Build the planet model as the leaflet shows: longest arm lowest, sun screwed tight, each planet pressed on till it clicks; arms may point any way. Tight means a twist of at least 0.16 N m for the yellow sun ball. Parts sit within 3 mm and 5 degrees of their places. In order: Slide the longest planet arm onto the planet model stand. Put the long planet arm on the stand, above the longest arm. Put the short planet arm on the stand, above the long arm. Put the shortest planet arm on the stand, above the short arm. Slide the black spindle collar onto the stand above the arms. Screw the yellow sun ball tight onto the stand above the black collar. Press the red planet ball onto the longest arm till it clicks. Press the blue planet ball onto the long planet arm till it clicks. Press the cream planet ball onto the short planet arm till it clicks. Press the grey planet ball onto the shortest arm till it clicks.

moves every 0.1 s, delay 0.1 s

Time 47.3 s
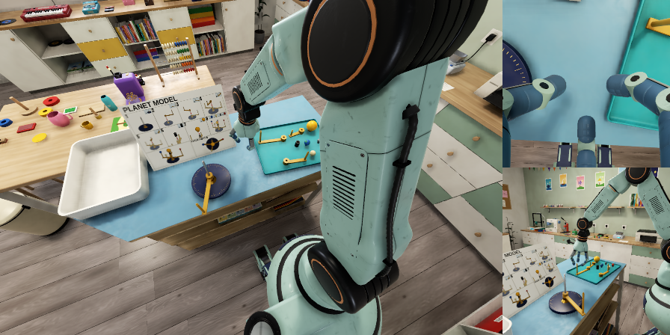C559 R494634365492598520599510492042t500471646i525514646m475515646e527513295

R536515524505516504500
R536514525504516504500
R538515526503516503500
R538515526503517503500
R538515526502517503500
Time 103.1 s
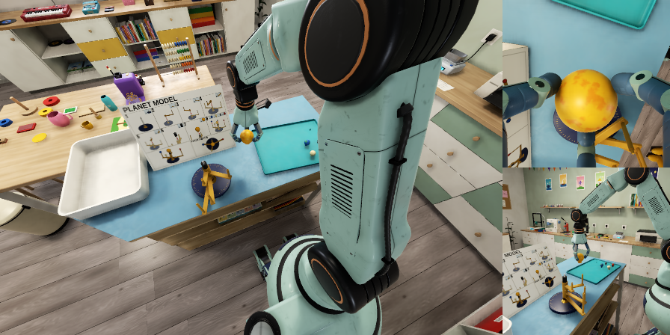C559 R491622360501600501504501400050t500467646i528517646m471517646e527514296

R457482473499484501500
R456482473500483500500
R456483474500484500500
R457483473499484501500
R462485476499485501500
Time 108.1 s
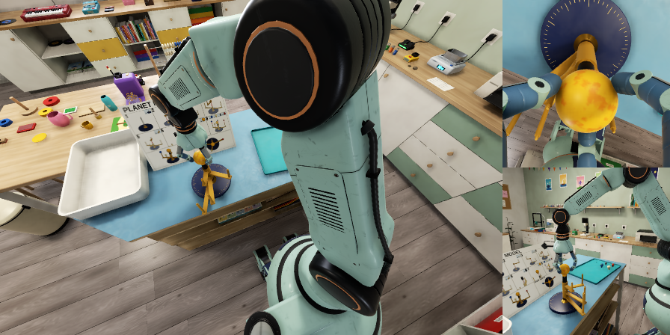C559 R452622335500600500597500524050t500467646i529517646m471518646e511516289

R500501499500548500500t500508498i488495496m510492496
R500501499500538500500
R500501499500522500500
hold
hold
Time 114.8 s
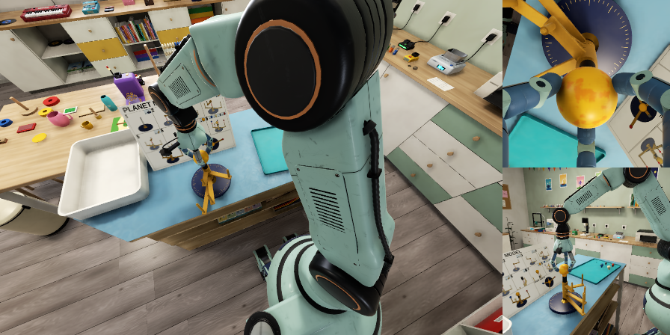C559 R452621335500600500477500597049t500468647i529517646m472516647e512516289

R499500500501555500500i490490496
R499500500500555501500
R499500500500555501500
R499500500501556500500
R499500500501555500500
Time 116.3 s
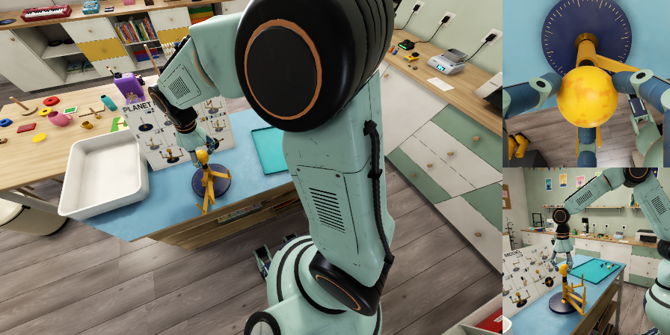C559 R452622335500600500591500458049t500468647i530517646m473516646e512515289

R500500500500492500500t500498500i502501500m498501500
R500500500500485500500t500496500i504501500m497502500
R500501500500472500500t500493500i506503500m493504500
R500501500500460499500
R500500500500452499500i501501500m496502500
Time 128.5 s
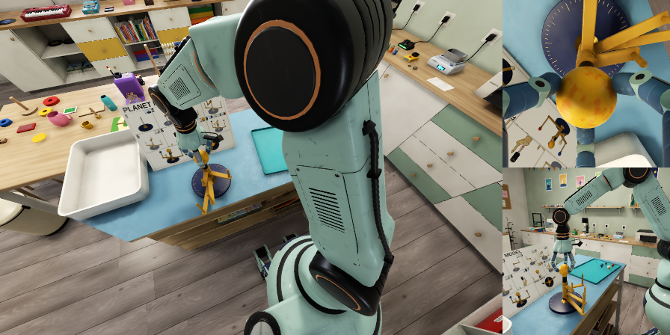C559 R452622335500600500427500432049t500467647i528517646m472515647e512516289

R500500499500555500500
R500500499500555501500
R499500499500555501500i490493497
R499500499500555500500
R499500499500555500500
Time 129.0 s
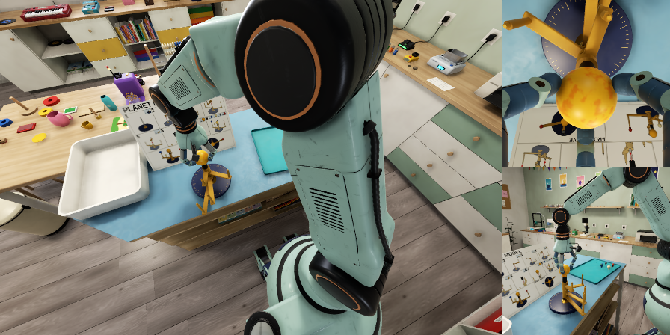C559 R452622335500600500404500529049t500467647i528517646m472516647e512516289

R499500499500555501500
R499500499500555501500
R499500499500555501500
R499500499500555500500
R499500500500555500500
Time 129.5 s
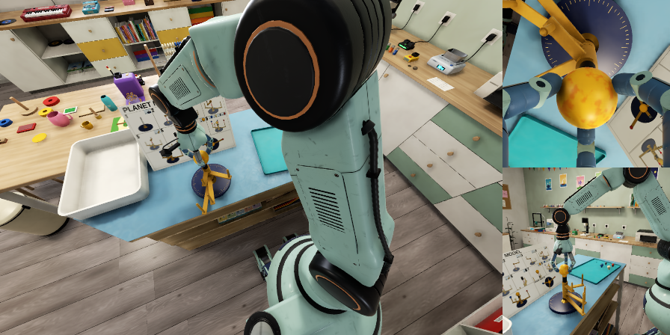C559 R452622335500600500477500597049t500468647i528517646m472516647e512516289

R499500500501555500500t500510497i490491496m512492495
R499500500501555500500
R499500500500555500500
R499500500500555501500
R499500500501555500500
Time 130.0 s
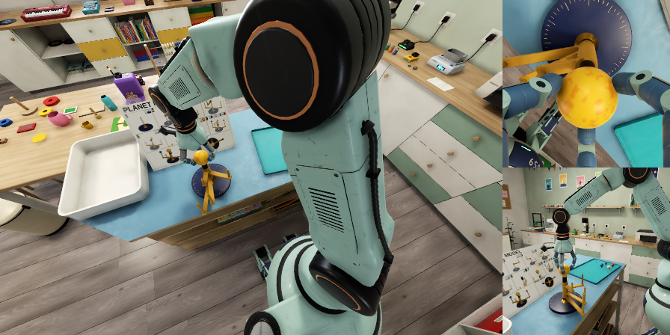C559 R452622335500600499573500568049t500468647i529517646m472516646e511516289

R499500500501555500500
R499500500500554500500
R500500500500547500500
R500500500500537500500
R500500500500521500500
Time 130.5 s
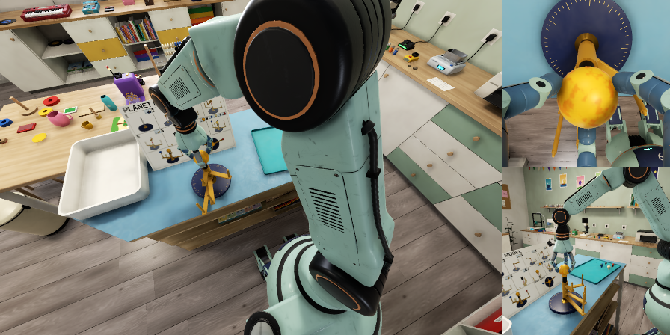C559 R452622335500600500597500475049t500468647i529517646m473517646e511516289

R500500500500507500500i488493496m510492496
hold
hold
R500500500500499500500t500505498i494496498m505496498
R500500500500497500500t500499500i500499500m501500500
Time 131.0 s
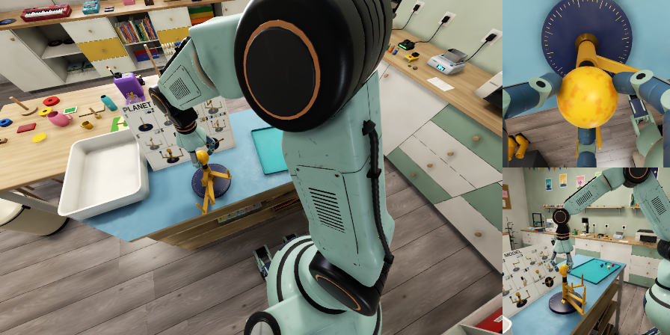C559 R452622335500600500591500458049t500468647i529517646m473516646e512516289

R500500500500491500500t500498500i502501500m498501500
R500500500500484500500t500496500i504502500m497502500
R500501500500471499500t500493500i506503500m494504500
R500501500500459499500t500495500m495503500
R500500500499451500500i502501500
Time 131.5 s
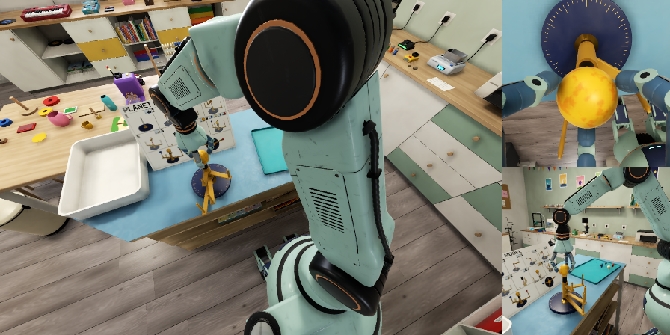C559 R452622335500600500599500484058t500463647i533519647m469518646e511516289

R500499500499445500500
R500500500500443500500
R500500500500442500500
R500500500500443500500
R500500500500443500500
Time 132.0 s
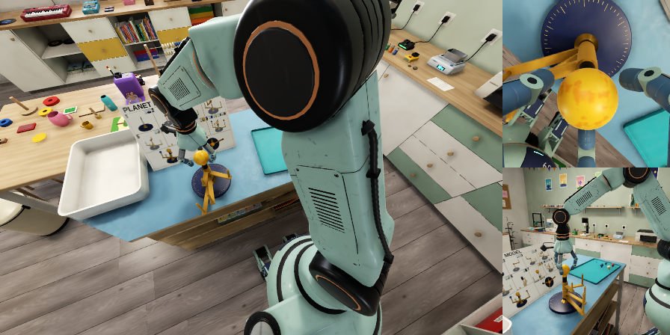C559 R452622335500600500565500576064t500460647i535520647m466520646e511516289

R500500500499442500500
R500500500499442500500
R500500501500443500500
R500500500500443500500
R500500500500443499500
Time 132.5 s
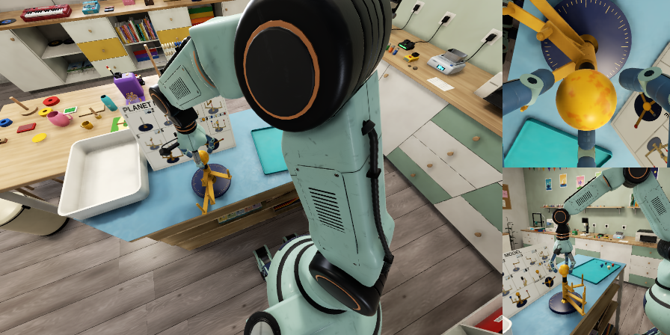C559 R452622335500600500463500593064t500460647i535520647m466520646e512516289

R500500500500443499500
R500500500500442500500
R500500500500443500500
R500500500500442500500
R500500500500442500500
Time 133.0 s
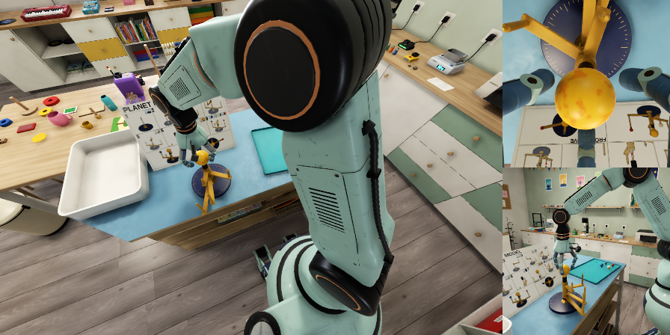C559 R452622335500600500400500510064t500460647i535520647m466520646e512516289

R500500500500442500500
R500500500500445499500
R500500500500452499500
R500500500500462500500
R500500500500478500500
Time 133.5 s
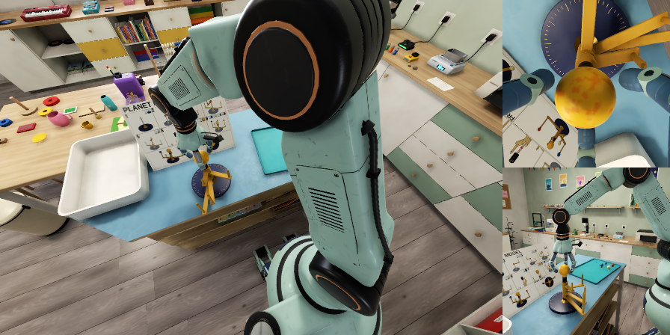C559 R452622335500600500441500419064t500460647i535520647m466520646e511516289

R500500500500493500500
hold
R500500500500500500500
hold
Rt500505500i496498500m504497500
R500500500500501500500
Rt500505500i496497500
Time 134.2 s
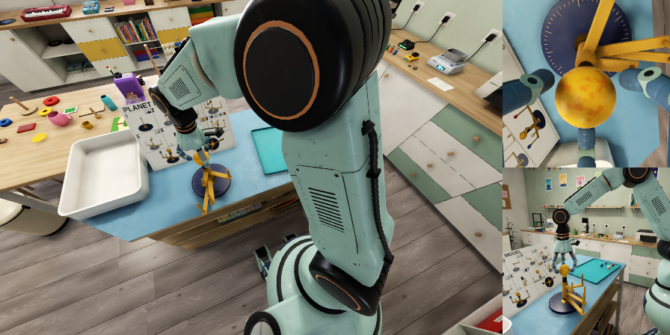C559 R452622335500600500459500409063t500461647i535520647m466520646e512516289

R500500500500502500500t500505500i496497500m504498500
R500500500500504500500t500501500i496497500m504498500
R500500500500508500500i496498500m504498500
R500500499500515500500t500503499i498499499m501499499
R500500499500527500500t500507498i494498498m505496498
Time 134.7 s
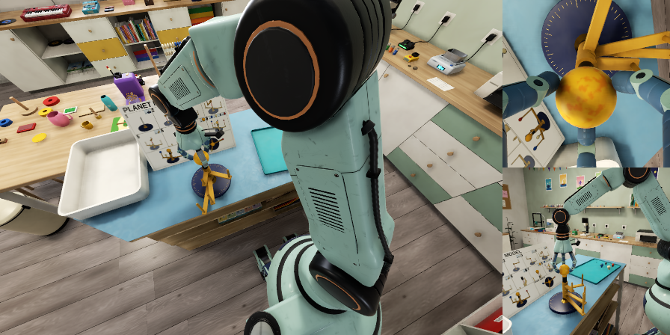C559 R452622335500600500452500412052t500465647i530516647m471517647e512516289

R500501500500537500500t500511497i490495497m510494497
R500500500500545500500t500512496i488494496m512493496
R500500500500550500500t500511497
R500500500500552500500m511492496
R500500499500553500500
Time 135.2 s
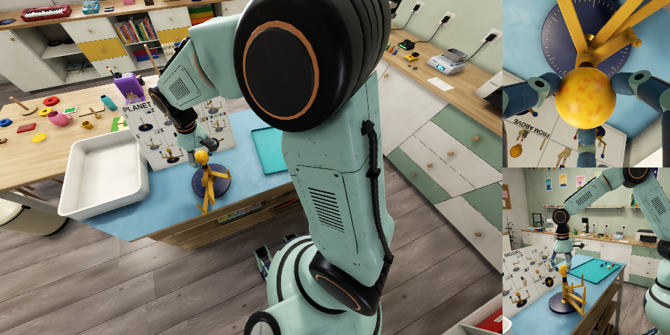C559 R452622335500600500406500466049t500467646i528516646m472517646e511516289

R500500499500552500500
R500500499500553501500
R500500500500552501500
R500500500500552500500
R500500499500552500500
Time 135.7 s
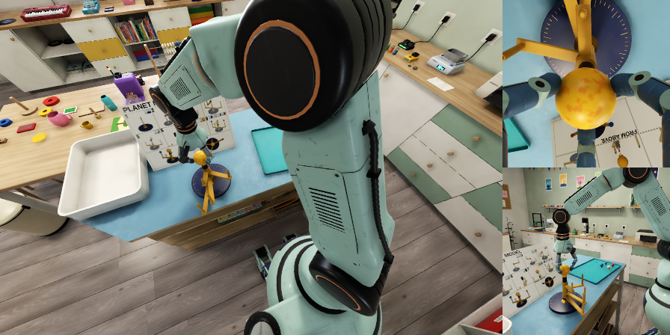C559 R452622335500600500421500561049t500467646i528516646m472517646e512516289

R500500499500553500500
R500500499500553500500
R499500499500552500500i488496497m509488496
R499500500500553500500
R500501500501552500500t500508498i485502497m507485496
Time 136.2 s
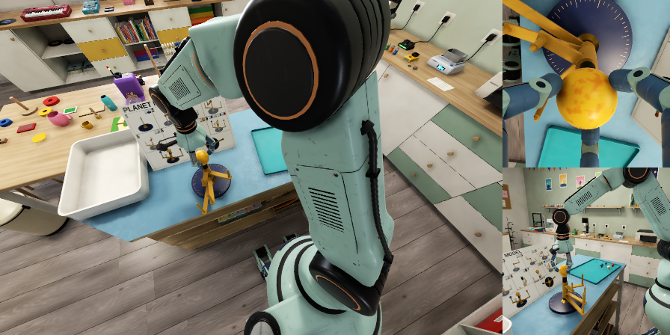C559 R452622335500600499507501600049t500468646i531512646m474520646e511516289

R500501500501545500500
R500501500500536500500i485506497m507484496
R501502499500522500500
Rm508484496
R501502500500502500500
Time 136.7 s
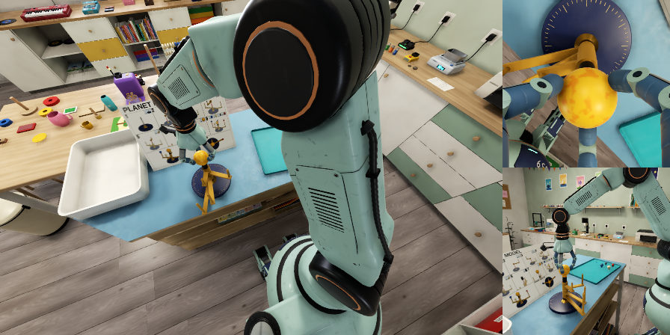C559 R452622335500600500571500570048t500469646i530513646m472517646e511516289

hold
Rt500505498i490499498m506490497
Rt500502499i496501499m502497499
Rt500499500i501501500m499501500
Rt500497500i502502500m497502500
Rt500495500i504503500m495502500
Rt500491500i505507500m492503500
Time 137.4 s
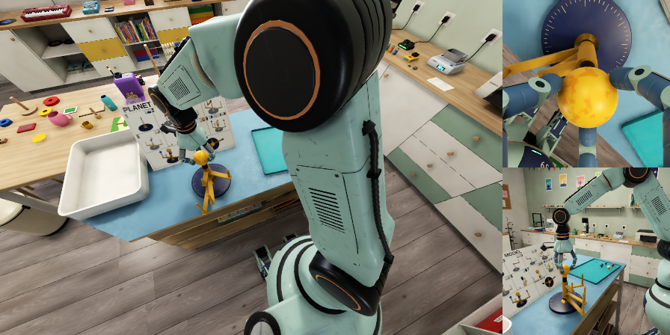C559 R452622335500600500572500569052t500467646i532513646m471518646e512516289

R500500500i504507500m495502500
Rt500496500i501505500
hold
Ri499500501m500500501
R500498500
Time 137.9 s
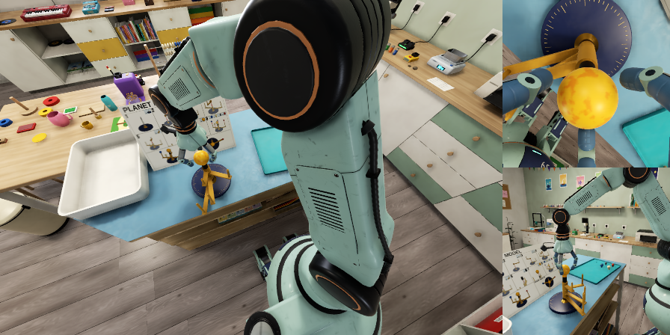C559 R452622335500600500572500569066t500459646i536520646m465521646e511516289

R500491500500498500500
R501484501500496500500
R507477502501493500500
R515474504502490500500
R529483507503488501500
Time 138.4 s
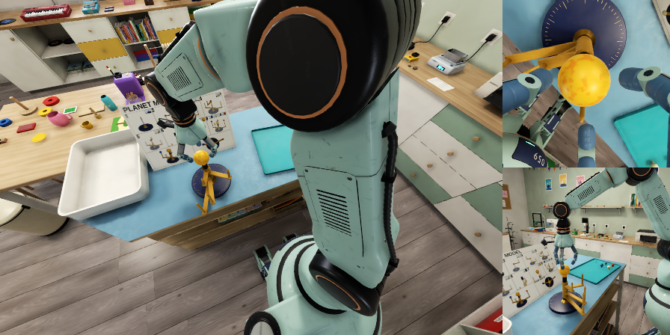C559 R454614336500600501566499575066t500459646i535520647m465521647e514513287

R541497511504487501500
R547507513505487500500
R548513513506488500500
R548515513506489500500
R548515513507489499500
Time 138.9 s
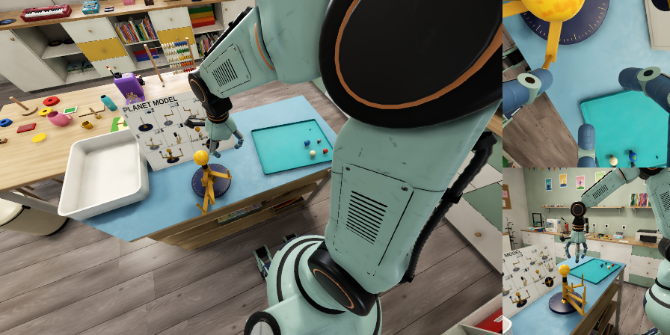C559 R477615343497599510547493588066t500459646i535520647m465521647e527507281

R548515513507489499500
R548516513506489499500
R548515513506489498500
R548515513506489498500
R548515513505489498500
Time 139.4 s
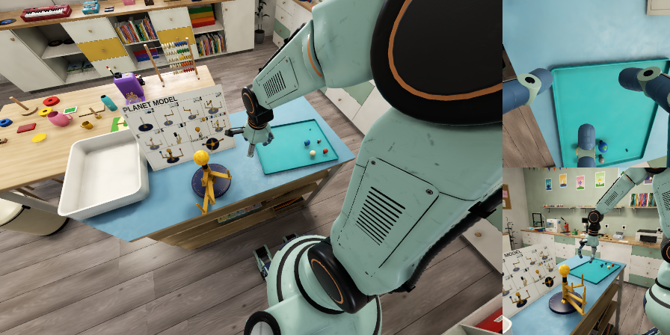C559 R504624351494598521527482595066t500459646i535520647m465521647e535505279

R547515513505489497500
R547515513505489496500
R548516514504489496500
R548516514503490496500
R548516514503490496500
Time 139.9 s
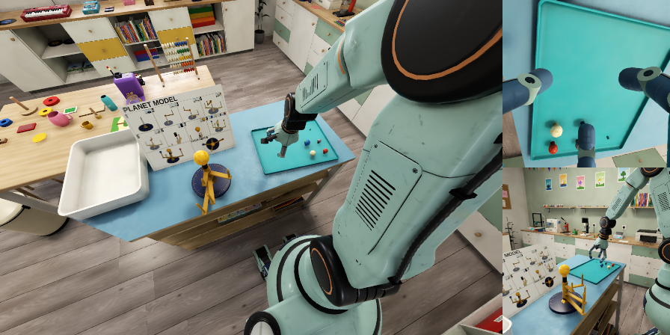C559 R530632358494596527505473596066t500459646i535520647m465521647e540506283

R548515514502489496500
R548515514502489495500
R548516514502489494500
R548516514501489494500
R548515514501490495500
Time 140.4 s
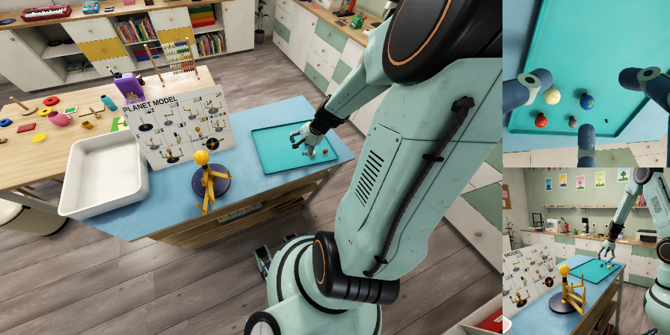C559 R557641366496595530483470594066t500459646i535520647m465521647e547510295

R548516514501490495500
R547515514501490495500
R544514513501490495500
R538512511501491495500
R531510509501493496500
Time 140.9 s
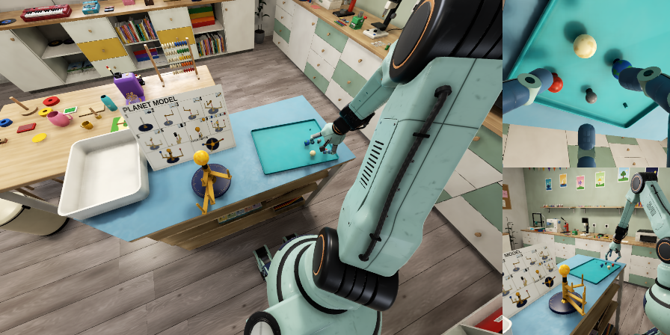C559 R582649374498595530463471588066t500459646i535520647m465521647e559518306

R522507506501495497500
R515505504501497498500
R507502503
R502501501
hold
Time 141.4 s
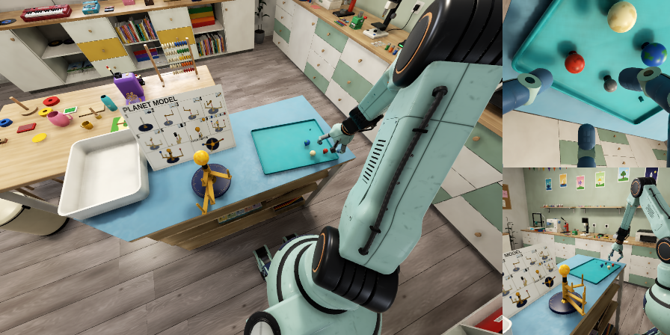C559 R591652377499595531456471585066t500459646i535520647m465521647e565523310

hold
R500505500t500505501i494497500m505496500
R501511500t500511501i489494500m511493500
R502513500t500512501i489494500m511493500
R501513500t500503499i498499499m502499499
R501513500t500510496i487493495m512493495
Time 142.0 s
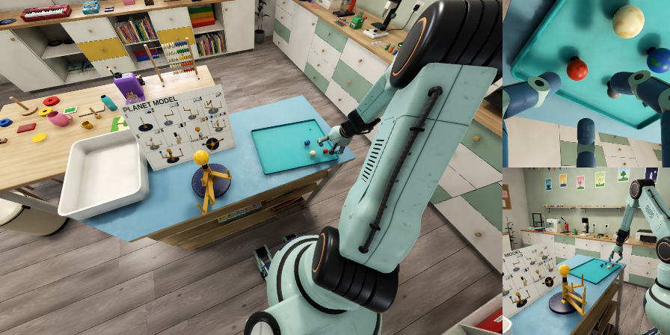C559 R592655376499595531456471585046t500468647i527515647m473515647e566525312

R501513500t500504500i497498500m503498500
R501513500t500511497i487493495m513492495
R500513500t500519492i478487487m523487487
R500512501t500498501i503502502m497502502
R500510500
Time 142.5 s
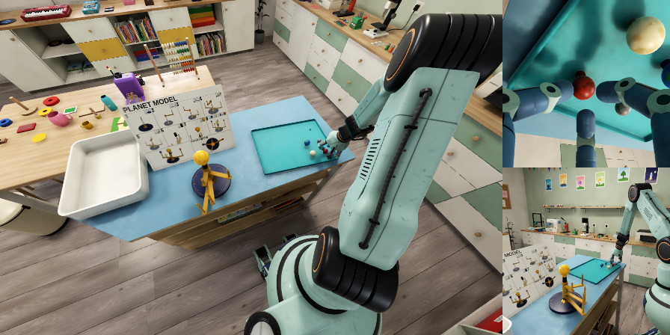C559 R592663376499595531456472585014t500483643i512507641m488506641e568529316

R500509500t500486506i518510510m483510509
Rt500495502i521510511m492505503
Ri524511512m498502501
Rt500501500i526511512
Ri503501501m501500500
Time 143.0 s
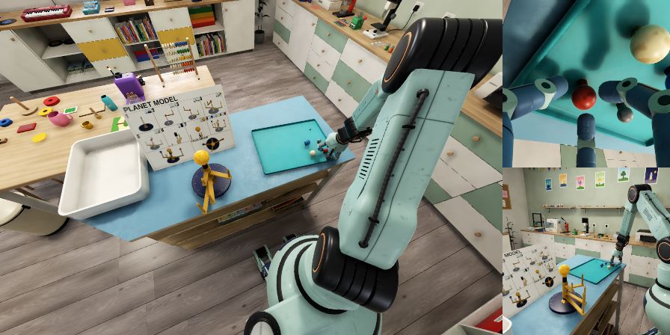C559 R592665376499595531456471585038t500473647i523514647m477513647e569531318

Ri494497498
R500498499i491495497
Ri495497498
R500499500
hold
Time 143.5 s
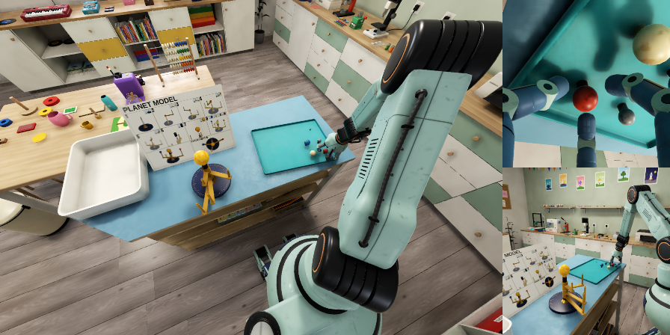C559 R592666376499595531456471585037t500474647i523513647m478513647e569531318

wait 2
R501500500t500503499i496498499m504497499
R502500500t500508497i490494496m510494496
Rt500504499i495497498m505497498
Rt500507497i491495496m509495496
Rt500497502i504503502m496502502
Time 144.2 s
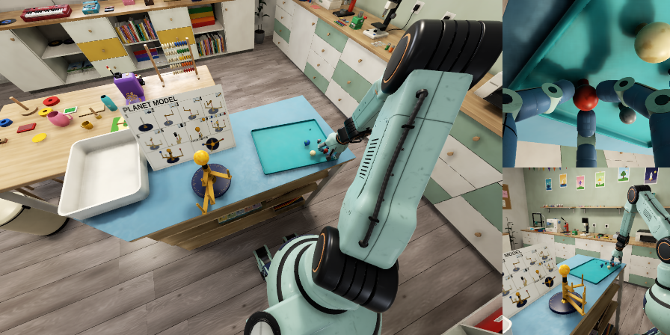C559 R593665376499595531456471585022t500479645i516509644m484509645e569531318

Rm495503503
Rt500495502i506504503m493504503
Rt500498501i503501502m497502501
R500501500i501500500m499500500
hold
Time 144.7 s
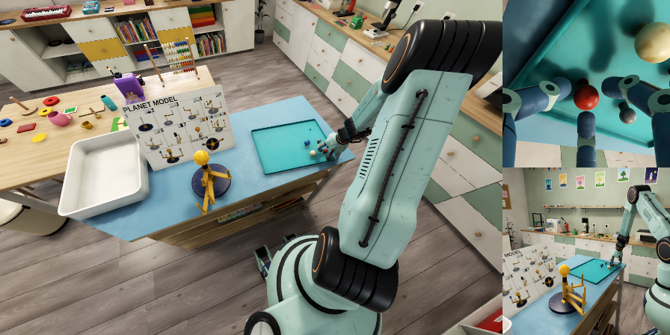C559 R593665376499595531456471585032t500476647i521512647m479512647e569531318

R500501501t500501499
hold
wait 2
Rt500504500i496498500m505497499
hold
Rt500504500i496498500m505497499
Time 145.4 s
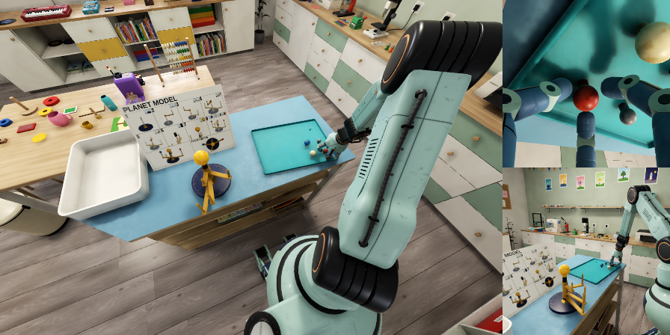C559 R593666377499595531456471585030t500478646i520511646m480511647e569531318

Rt500504500i496498500m504498500
Rt500504500i496498500m504498500
Rt500504498i494496497m506497497
Rt500515492i479488487m520489487
Rt500526484i468481474m531482475
